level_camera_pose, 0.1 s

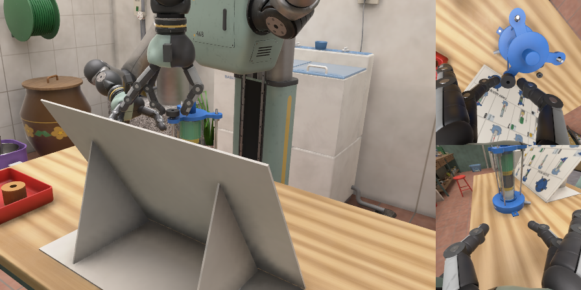R -179 346 1020, 57 34 -74, -79 0 -61, 70, tips 0 -44 145, 23 103 129, 0 43 146, -23 102 129. L -86 227 810, 1 100 1, 100 -1 -6, 30, tips 0 24 144, 23 -96 135, 0 -23 146, -23 -95 136. Camera 438, 1 35 94, 100 -2 0
R455586505557534426421500439070t500500500i500500500m500500500r500500500 L478557453501600501600499494030t500500500i500500500m500500500r500500500

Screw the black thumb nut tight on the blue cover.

Rt500499500 L479557453500600501591499541031i500494495r500493494
